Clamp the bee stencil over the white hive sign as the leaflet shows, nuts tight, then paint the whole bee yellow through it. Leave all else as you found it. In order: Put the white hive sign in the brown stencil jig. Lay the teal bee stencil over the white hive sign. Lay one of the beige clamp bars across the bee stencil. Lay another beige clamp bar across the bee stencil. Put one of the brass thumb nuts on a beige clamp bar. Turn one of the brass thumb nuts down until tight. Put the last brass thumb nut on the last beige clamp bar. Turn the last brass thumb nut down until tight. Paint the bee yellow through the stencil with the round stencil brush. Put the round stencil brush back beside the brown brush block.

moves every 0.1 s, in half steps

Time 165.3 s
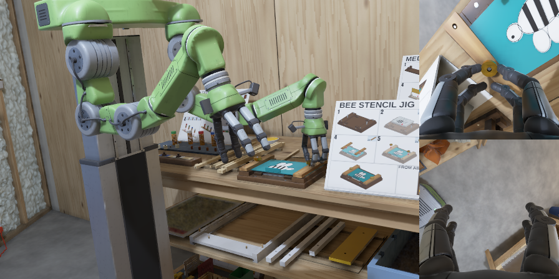C512 R512553469526594478534470411126t518426647i518574647m482574647r482426647e446538523 L581598595500600500494500600023t519519647i518480646m482490643r482510643e509555616

L497498483500612500500
L493498484500612500500i500515494
L491498486498612500500
L486498487498614500500t499490497i500514495m500499500
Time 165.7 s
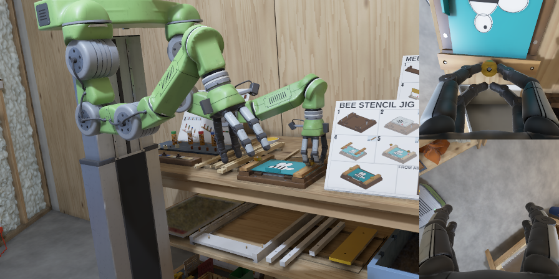C512 R512553469526594478534470411126t518426647i518574647m482574647r482426647e446538523 L580599592499600500567501574023t519519646i518480646m482492642r482508642e509552615

L483498491500614500500t499491497i500513496r500501501
L483498493500614500500i500512496m500498501r500502501
L482498497500612500500t500492497m500498501
L482498499500612500500m500498501r500502500
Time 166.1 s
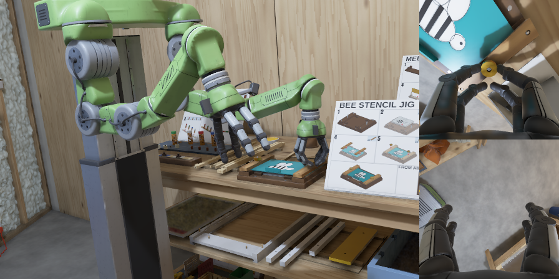C512 R512553469526594478534470411126t518426647i518574647m482574647r482426647e446538523 L577598591499600501600501502023t518519647i518480646m482490643r482510643e506549615

L481498502500612500500i500511496
L480498506498614500500i500512496
L482498511498614500500t500491497i500514495m500501499r500499499e482500507
L485498513500614500500t500490497i500516495m500503499r500497499e487508506
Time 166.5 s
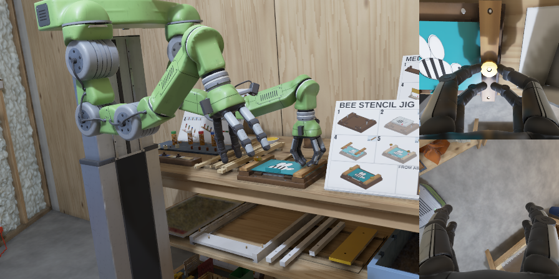C512 R512554469526594478534470411126t518426647i518574647m482574647r482426647e446538523 L573599592500600500570500429023t519519647i518480646m482489643r482511643e502546616

L489498514500612498500t500489496i500517494m500504498r500496499e489508506
L491498517500612500500t500488496m500504499r500496499e491504506
L495498517500614500500t500489496i500516494m500502499r500498499e495502505
L497498518500606500500t500490497i500514495m500499501r500501501e497502504
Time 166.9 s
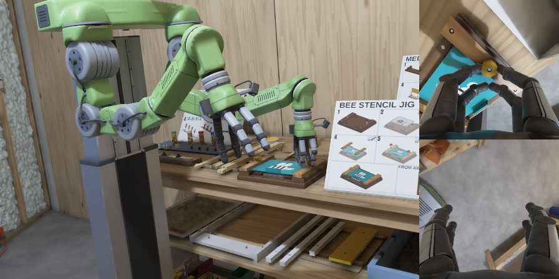C512 R512553469526594478534470411126t518426647i518574647m482574647r482426647e446538523 L572599595500600500497500400023t519519647i518480646m482493642r482507642e500548618

L498498512500568500500t500492497i500512496m500496501r500504501e500502502
L499498506500528500500t500494498i500508497
Lt500498499i500503499m500500499r500500499
Lt500500499i500499500m500502499r500498499
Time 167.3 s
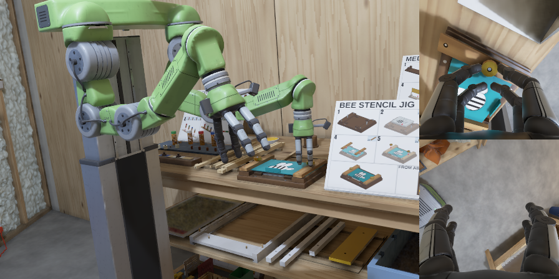C512 R512553469526594478534470411126t518426647i518574647m482574647r482426647e447538523 L572598596500600500476500403025t519521647i518480647m482491642r482509642e499548618

Lt500501500i500499500m500501499r500499499
Lt500501500i500498500m500499500r500501500
Lt500502500i500498500m500498500r500502500
Lt500505500i500495500m500492502r500508502
Lt500505500m500488503r500512503
Lt500503500m500487504r500513504
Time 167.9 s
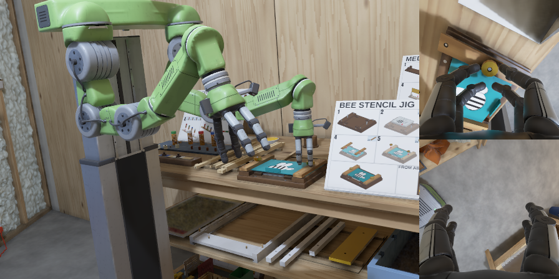C512 R512553469526594478534470411126t518426647i518574647m482574647r482426647e447538523 L572598596500600500477500403035t519526647i518475647m482485643r482515643e499548618

Lm500490503r500510503
L498500500500492500500r500506502
L497498493500454500500m500497501
L499496485500412500500r500502500
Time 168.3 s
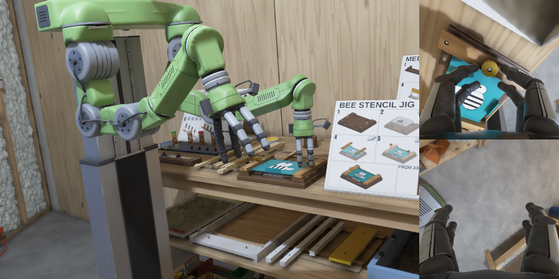C512 R512553469526594478534470411126t518426647i518574647m482574647r482426647e447538523 L572598596500600500489500401037t519527647i518474647m482475646r482525646e499549618

L501496484500390500500
L503498482500386500500m500499500r500501500
L507498485500384500500
L511498488500384500500
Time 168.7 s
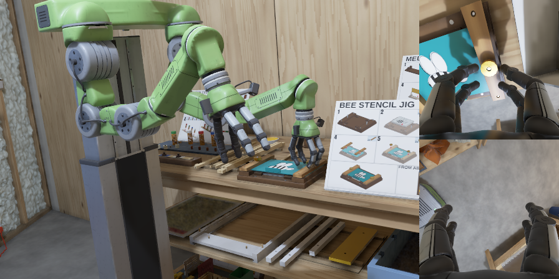C512 R512553469526594478534470411126t518426647i518574647m482574647r482426647e447538523 L573598592500600501564501423037t519527647i518474647m482474647r482526646e502552616

L512498492500386500500
L513498494500386500500
L515498497500386500500
L516500501500386500500
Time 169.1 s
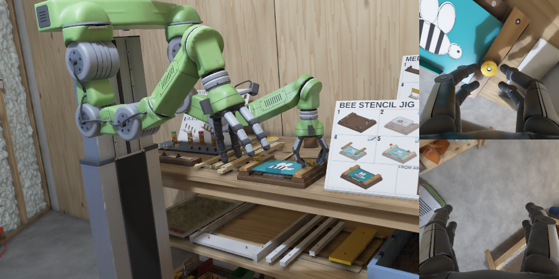C512 R512553469526594478534470411126t518426647i518574647m482574647r482426647e447538523 L576598591499600500600501494037t519527647i518474647m482474647r482526646e507556615

L515498505500384500500
L515498509500384500500e516504499
L512498511500386500500e512498500
L509498514500386500500e508498502
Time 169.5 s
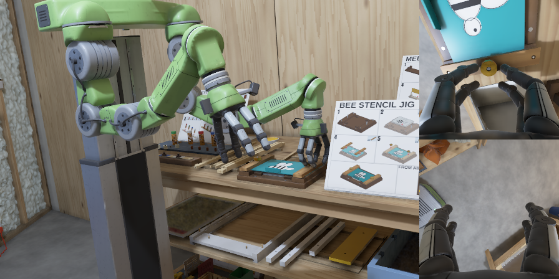C512 R512553469526594478534470411126t518426647i518574647m482574647r482426647e446538523 L580598592499600500572501569037t519527647i518474647m482474647r482526646e510557615

L505498515500386500500e507500503
L503498517500386500500e503502505
L500500518500384500500e499504504
L497500518500384500500e495502505
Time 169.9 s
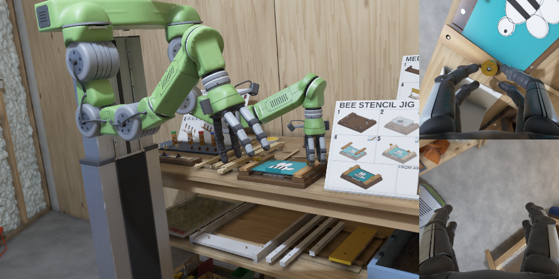C512 R512553469526594478534470411126t518426647i518574647m482574647r482426647e447538523 L581598595500600499498501600037t519527647i518474647m482474647r482526646e510558616

L493498517500384500500e493502507
L489498516500386500500e493502507
L487498514500386500500e489504506
L486498511500386500500e487502506
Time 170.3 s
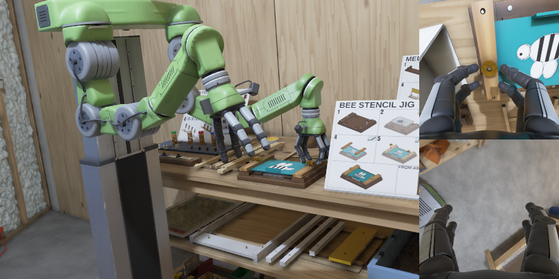C512 R512553469526594478534470411126t518426647i518574647m482574647r482426647e446538523 L580598598500600499425501566037t519527647i518474647m482474647r482526646e508558617

L482498509500386500500e487504504
L481498504500386500500e487504504
L482498500500386500500e485504501
L480500498500384500500
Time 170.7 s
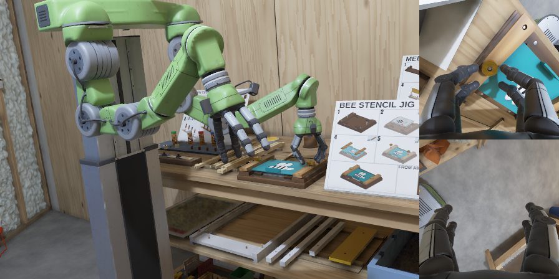C512 R512553469526594478534470411126t518426647i518574647m482574647r482426647e446538523 L576598600501600500400501491037t519527647i518474647m482474647r482526646e505559618

L481500494500384500500
L483502491500392500500
L491500494500432500500
L496500499500474500500
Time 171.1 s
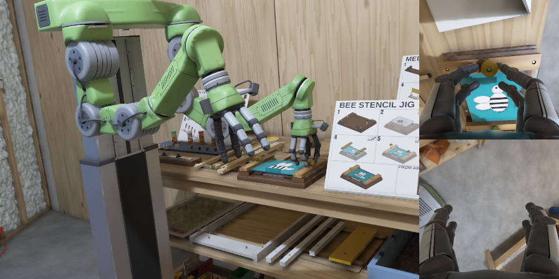C512 R512553469526594478534470411126t518426647i518574647m482574647r482426647e446538523 L573598598501600500430501428037t519527647i518474647m482474647r482526646e503563618

hold
L498498502500500500500
Lt500496500i500503500m500503500r500498500
Lt500494500i500505500m500505500r500495500
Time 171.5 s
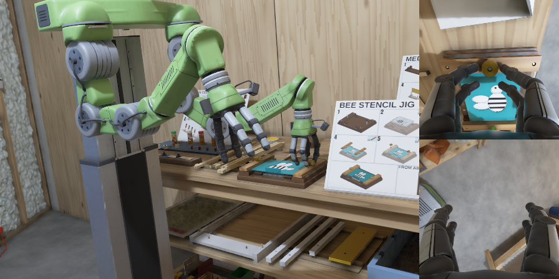C512 R512553469526594478534470411126t518426647i518574647m482574647r482426647e446538523 L573598598501600500432501427034t519525647i518475647m482475647r482525646e503563618

L498500500t500494500i500505500m500505500
Lt500495500i500505500m500505500r500495500
Lt500499500i500505500m500505500r500495500
Lt500491497i500511497m500511497r500490497
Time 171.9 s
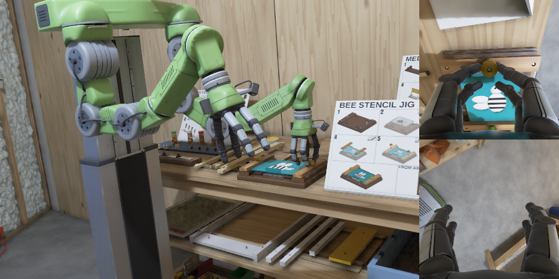C512 R512553469526594478534470411126t518426647i518574647m482574647r482426647e446538523 L573599598501600500431501427025t519521647i518479647m482481647r482519646e503563617

Lt500481492i500525489m500524489r500477490
Lt500476489i500531484m500529485r500472485
L500498502500508500500t500480491i500526487m500516491r500483491
L503496505500546500500t500482493i500524490m500508497r500491497
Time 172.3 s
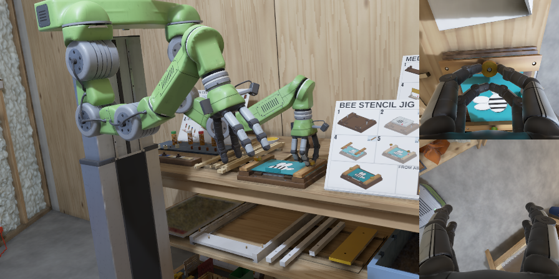C512 R512553469526594478534470411126t518426647i518574647m482574647r482426647e446538523 L574599598501600500428501431022t519519646i518481646m482495641r482506641e503563617

L509496508500588500500t500484495i500520493m500505499r500494499
L515498507500612500500t500485495i500519493m500503499r500496499
L515498505498616500500t500487496i500516494m500502500r500498500
L516498501498616500500t500490497i500512496m500498501r500502501
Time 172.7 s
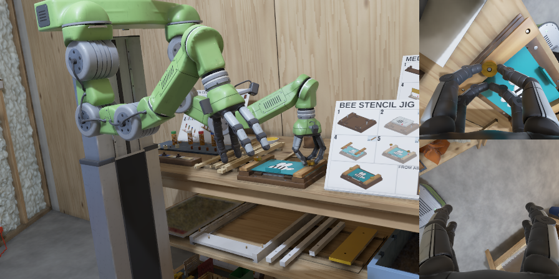C512 R512553469526594478534470411126t518426647i518574647m482574647r482426647e446538523 L577599600500600499400500502022t519519647i518481646m482494642r482507642e505560618

L515498497500618498500t499492497i500509497m500495502r500505502
L514498492500618498500t499493498i500507498m500494502r500506502
L512498490500616500500t500494498i500505498m500493502r500507502
L509498487500616500500t500495499i500504499m500494502r500506502
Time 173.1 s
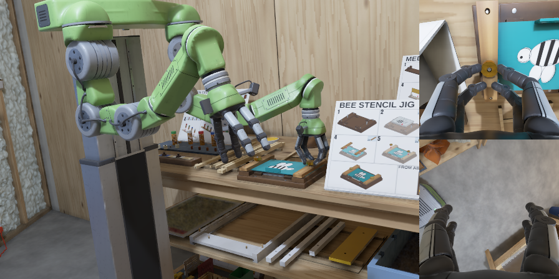C512 R512553469526594478534470411126t518426647i518574647m482574647r482426647e446538523 L580599598499600500434500575024t519520647i518480647m482487644r482513645e508556617

L507498485498616498500
L503498484498616498500t500494498i500507498m500501500r500499500
L501498484500616500500t500493497i500508498
L497498483500618500500t500493498i500507498r500498499
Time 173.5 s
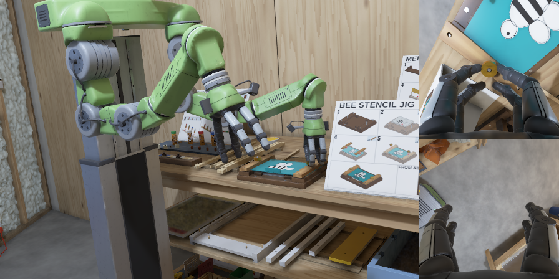C512 R512553469526594478534470411126t518426647i518574647m482574647r482426647e446538523 L581599595499600500512500599023t519520647i518480647m482487645r482514645e509552616

L493498482500618500500
L489498484500616498500
L486498487500616500500
L484498489500616500500t499494498i500506498m500499500r500502500
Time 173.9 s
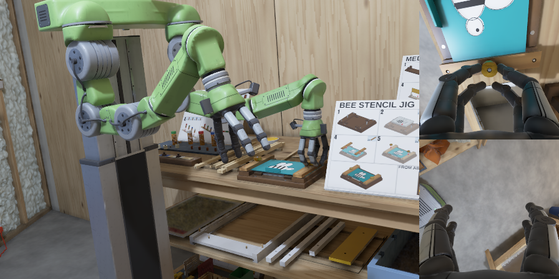C512 R512553469526594478534470411126t518426647i518574647m482574647r482426647e446538523 L579599592499600500582501557024t519520647i518480647m482487645r482513645e507548615

L481498492500616500500t499495499i500505499m500498501r500503501
L480498496498616500500t499496499i500504499m500497501r500503501
L480500500498616500500
L479500504500616500500t500495498e485498503
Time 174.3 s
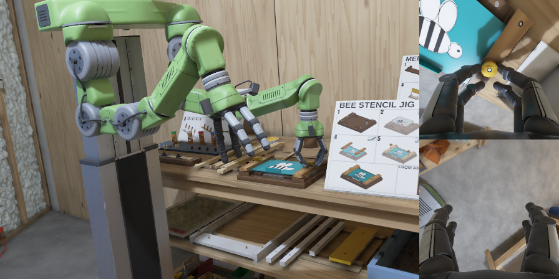C512 R512553469526594478534470411126t518426647i518574647m482574647r482426647e446538523 L576599591500600500598500479024t518520648i518480647m482485646r482516645e504546616

L480500506500618500500t500496498i500503499e487508504
Re502500498 L482498509500618500500t500495498i500503499e489514504
L485498513500616500500t500492498i500507498m500503499r500497499e487506506
L489498516500616500500t500489496i500513496m500508497r500492497e491502506
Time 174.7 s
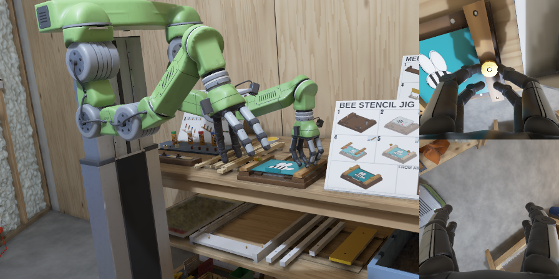C512 R512553469526594478534470411126t518426647i518574647m482574647r482426647e446538523 L573599593500600500549500413024t519520647i518480647m482486645r482515645e501547617

L492500519500618500500t500488496i500515495m500510496r500490496e493504505
L494500519500616500500t500489496i500513495m500506497r500494498e495502505
L499498518500608500500t500491497i500511496m500501500r500500501
L500498512500570500500t500493498i500508498m500496502r500504502
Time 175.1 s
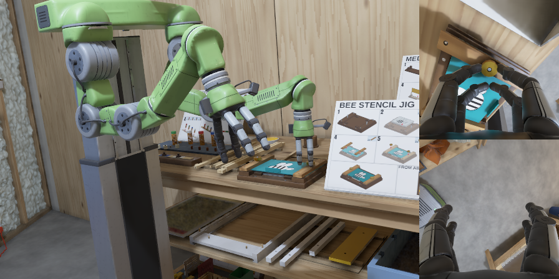C512 R512553469526594478534470411126t518426647i518574647m482574647r482426647e446538523 L572599596500600500474500403023t519519647i518480646m482492643r482509643e499547618

L499498506500530498500t500495499i500505499
Lt500498500i500502500m500500499r500500499e504516499
Lt500500499i500500499r500498499e507516497
Lt500501500i500499500r500499499
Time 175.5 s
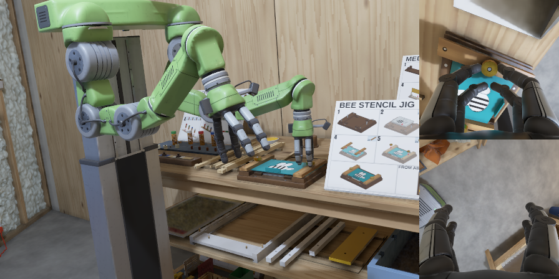C512 R512553469526594478534470411126t518426647i518574647m482574647r482426647e446538523 L572599597501600500468501405026t519521647i518479647m482491642r482510643e499548618

Lt500502500i500498500m500499500r500501500
Lt500502500i500498500m500498500r500502500
Lt500505500i500495500m500491502r500508501
Lt500505499i500495500m500487503r500512502
Lt500503499m500487503r500512503
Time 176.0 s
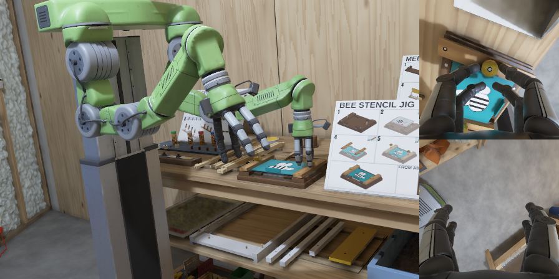C512 R512553469526594478534470411126t518426647i518574647m482574647r482426647e446538523 L572599597501600500468501405035t519526647i518475647m482484644r482516644e499548618

Lm500490502r500509502
L498498500500492500500r500506502
L497498493500454500500m500496501
L496496487500412500500
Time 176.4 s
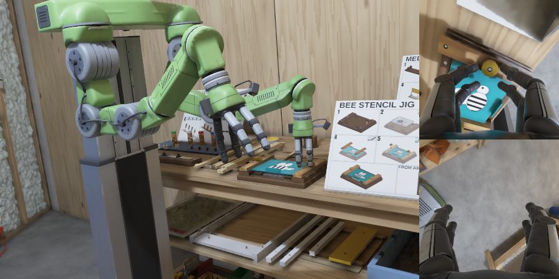C512 R512553469526594478534470411126t518426647i518574647m482574647r482426647e446538523 L572599596501600501481501402037t519527646i518473647m482475646r482526647e499548618

L499496484500390500500r500501500
L501498484500386500500
L505498485500386500500
L509498487500386500500
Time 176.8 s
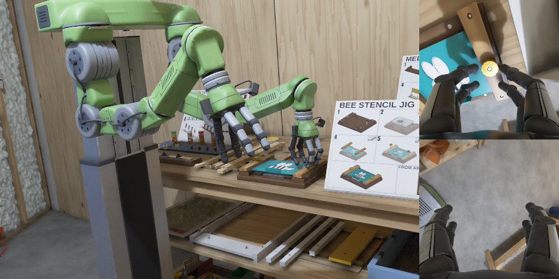C512 R512553469526594478534470411126t518426647i518574647m482574647r482426647e446538523 L573598593500600501557501418037t519527646i518473647m482474646r482526647e502552617

L510498490500386500500
L512500492500384500500
L513498494500386500500
L515498499500386500500
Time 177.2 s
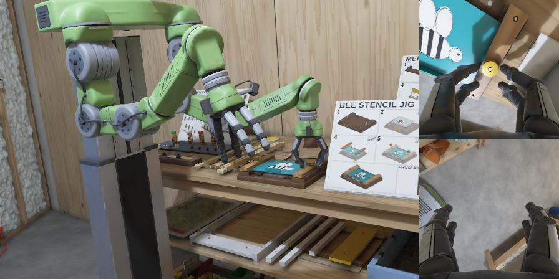C512 R512553469526594478534470411126t518426647i518574647m482574647r482426647e446538523 L576598591499600501599501486037t519527646i518473647m482474646r482526647e506556615

L516498503500386500500
L515498507500384500500
L513498509500384500500e514504501
L510498512500386500500e508498502
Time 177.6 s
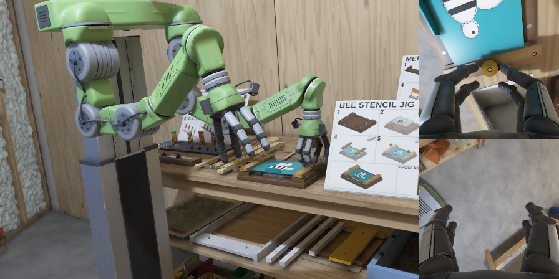C512 R512553469526594478534470411126t518426647i518574647m482574647r482426647e446538523 L579598592499600500578501563037t519527646i518473647m482474646r482526647e510558614

L508498514500386500500e506498503
L505500515500386500500e503502505
L503498517500386498500e499502504
L499498518500386500500e495502505
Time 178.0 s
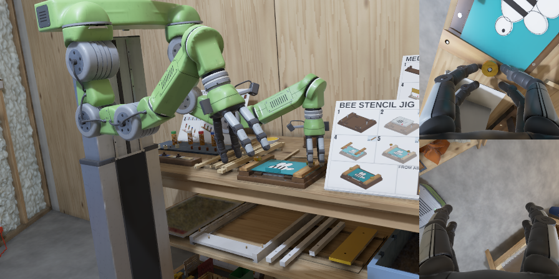C512 R512553469526594478534470411126t518426647i518574647m482574647r482426647e446538523 L581598595499600499507501600037t519527646i518473647m482474646r482526647e510558615

L495498517500384500500e493502505
L493498517500384500500e493502505
L489498516500384500500e489504504
L485500513500386500500e489504506
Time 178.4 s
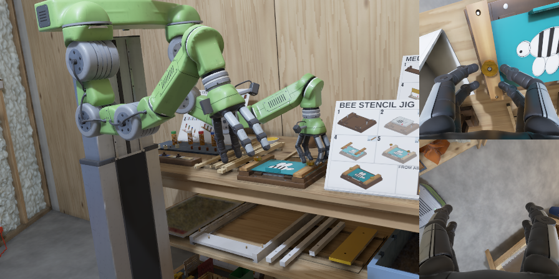C512 R512553469526594478534470411126t518426647i518574647m482574647r482426647e446538523 L580598598500600499431501573037t519527646i518473647m482474646r482526647e508559617

L484500509500386500500e489504504
L483498505500386500500e487502504
L481498502500384500500e487504502
L482498500500384500500e486508499
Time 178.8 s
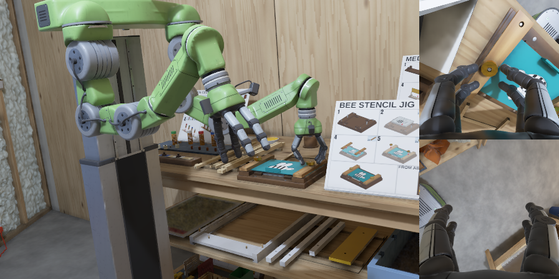C512 R512553469526594478534470411126t518426647i518574647m482574647r482426647e446538523 L577598599501600500400501499037t519527646i518473647m482474646r482526647e505559618

L480500496500386500500
L483500495500394500500
L491502496500430500500
L496500499
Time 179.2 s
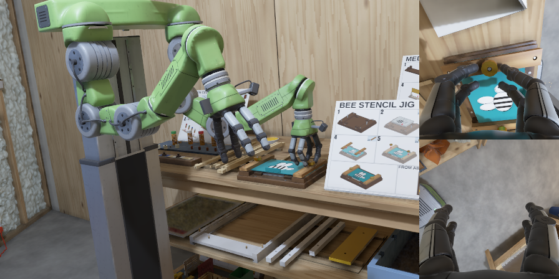C512 R512553469526594478534470411126t518426647i518574647m482574647r482426647e446538523 L574599599501600500424501435037t519527646i518473647m482474646r482526647e503563618

hold
hold
L501500504500536502500
L505500505500568502500t500498500i500503500m500502500r500497500
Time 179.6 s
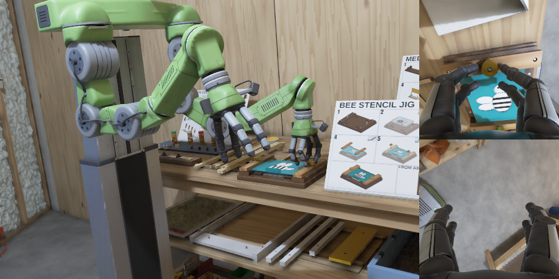C512 R512553469526594478534470411126t518426647i518574647m482574647r482426647e446538523 L574599599500600500420500440037t519527646i518473647m482474646r482526647e504562618

L503500505500554502500t500496500i500506500m500505500r500495500
L500500502500522500500t500496500r500495500
Lt500496500i500506500m500505500r500495500
Lt500496500m500505500r500495500
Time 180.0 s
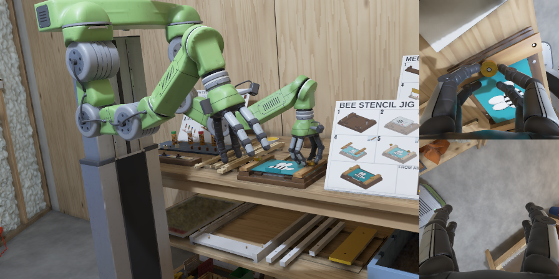C512 R512553469526594478534470411126t518426647i518574647m482574647r482426647e446538523 L575599599500600500408500462028t519522646i518478647m482478646r482521647e504561618

Lt500498500i500502499m500501500r500499500
Lt500493497i500513495m500510496r500489496
Lt499484493i500527488m500523490r500477489
L500498500500508500500t499478490i500535483m500530485r500469484
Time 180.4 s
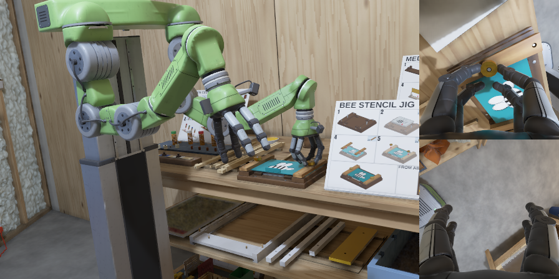C512 R512553469526594478534470411126t518426647i518574647m482574647r482426647e446538523 L575599599500600500408500461023t519519645i518480646m482489643r482510643e504561618

L506496503500546500500i500535482
L511496504500590500500i500533483m500516491r500484491
L514498501500614500500t501481491i500530485m500514493r500487493
L515498497498618500500t501482492i500528487m500512494r500489494
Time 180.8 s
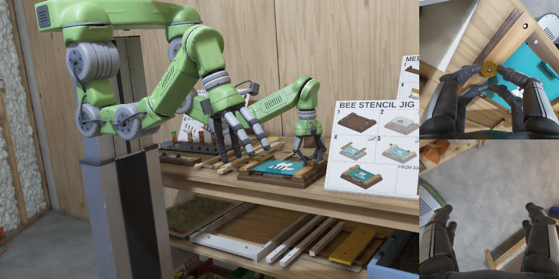C512 R512553469526594478534470411126t518426647i518574647m482574647r482426647e446538523 L577599600499600500401499513022t518519645i518481646m482494641r482505640e506559617

L513496494498618500500t500484493i500526488m500510495r500490495
L512496490500616498500t500484494i500525489m500510496r500491496
L509496487500616498500t500485494m500509496r500492496
L505496485500616500500i500524489r500492496
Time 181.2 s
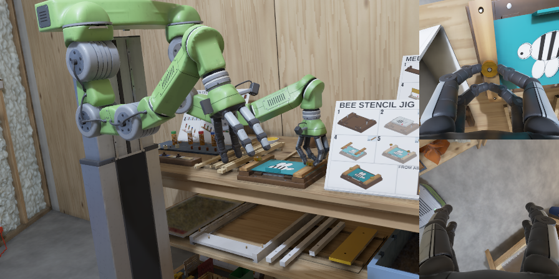C512 R512553469526594478534470411126t518426647i518574647m482574647r482426647e446538523 L580599598500600501443499582022t519519646i518481646m482494641r482505641e508555617

L503498484500618500500t500485494i500523490m500508496
L499498484498618500500t500486495r500493497
L495496483498616500500i500522491m500507497
L491498484500618500500
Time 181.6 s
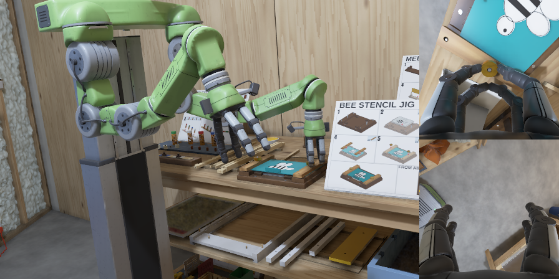C512 R512553469526594478534470411126t518426647i518574647m482574647r482426647e446538523 L581599594500600500523500597022t519520646i518481646m482494641r482505641e508551616

L489498486500618500500i500521491m500506497r500494497
L486498487500618500500
L483498491500616500500t500487495i500520492m500505498r500495498
L481498494500616500500
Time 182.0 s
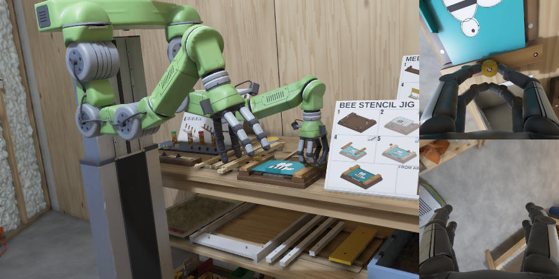C512 R512553469526594478534470411126t518426647i518574647m482574647r482426647e446538523 L579599591500600501588500548022t519520646i518481646m482494642r482506641e506548615

L480498498498616500500t500488495i500519492r500496498
L480498500498616500500i500519493m500504498
L481498504500616500500e485498503
Re502500498 L482498509500618500500t499487495i500520492m500505497r500495497e487508504
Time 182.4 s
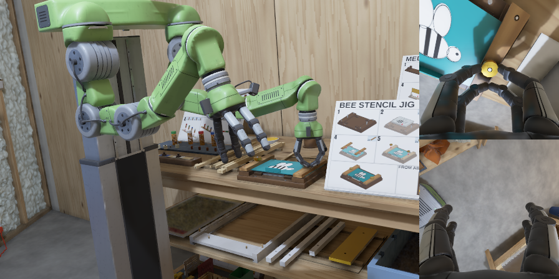C512 R512553469526594478534470411126t518426647i518574647m482574647r482426647e446538523 L575599591500600500595500467023t519520646i518481646m482493642r482506641e502546616

Re502498498 L484498511500618500500t499486495m500506497r500494497e489510504
L485498513500616500500
L489498516500618500500i500521491m500507497
L493498517500618500500
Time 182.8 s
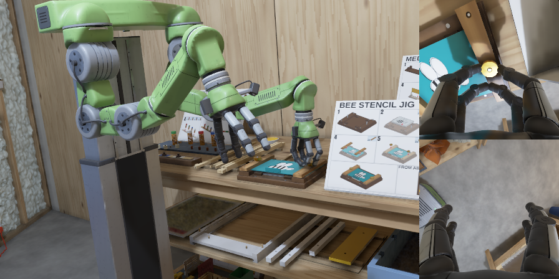C512 R512553469526594478534470411126t518426647i518574647m482574647r482426647e446538523 L572599593500600500538500408022t518520646i518481646m482494641r482506641e500546618

L495498517500616500500
L497498516500608500500
L500498512500572500500
Lt500490496i499515494m500504498r500496498
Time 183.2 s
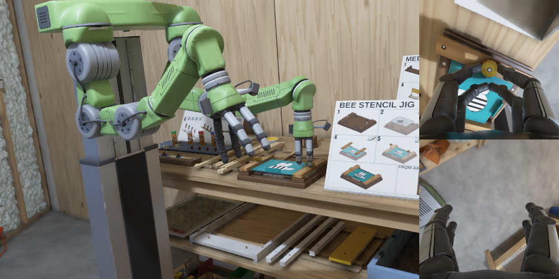C512 R512553469526594478534470411126t518426647i518574647m482574647r482426647e446538523 L572599597499600500469500405022t518520646i518481646m482494641r482506641e499542618

Lt500496499i500505499m500501500r500499500
L496498499500500498500t500501500i500499500m500499500r500501500
Lt500501500i500499500m500499500r500501500
Lt500502500i500499500m500498500r500502500
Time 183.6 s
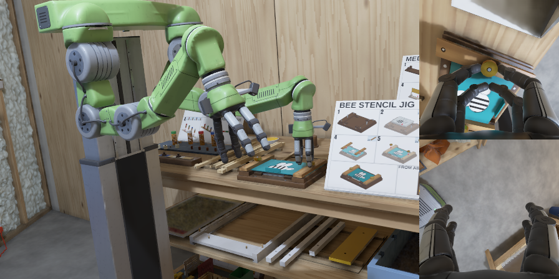C512 R512553469526594478534470411126t518426647i518574647m482574647r482426647e446538523 L572599597500600500467500406026t518521646i518479647m482492642r482507642e498542619

Lt500502500i500499500m500498500r500502500
Lt500506500i500495499m500492501r500508501
Lt500505500i500495499m500487503r500514503
Lt500502501i500496500m500486504r500514504
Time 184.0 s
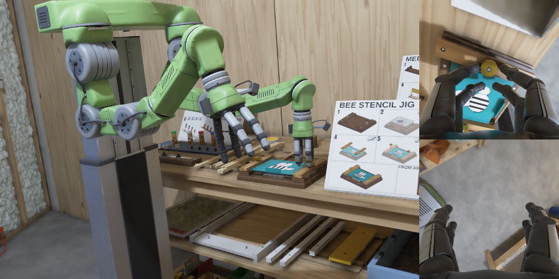C512 R512553469526594478534470411126t518426647i518574647m482574647r482426647e446538523 L572599596500600500467500406036t518527646i518475646m482483644r482517643e498542619

Lm500489503r500511503
L498498500500492500500r500507502
L497496495500454500500t500501500m500496501
L496496487500414500500t500501500
